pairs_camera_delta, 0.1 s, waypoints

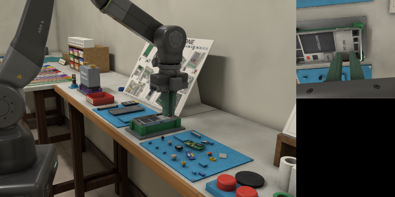R 63 41 896, -1 96 27, 85 -13 50, 12. Camera 333, 0 -96 -27

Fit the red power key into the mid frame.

position x=+0 y=+11 z=+3 rotation rx=-0.1 ry=+0.6 rz=+0.1 grip=-2
